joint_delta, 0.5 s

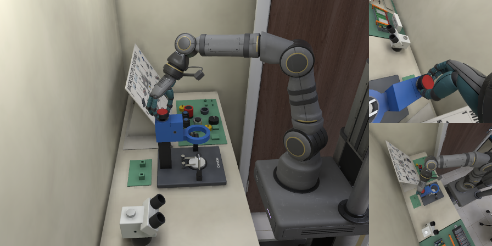R joints 53 9 34 87 26 63 -58, 497 -83 1059, 0 0 -100, 86 50 0, 30, tips 12 19 104, 21 63 105, 5 61 105. Torso joints 463. Base. Camera 468 766 1597, -4 -82 -57, -100 6 -2

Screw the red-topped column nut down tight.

R477433486565453406686485t507516496i498490498m500492498
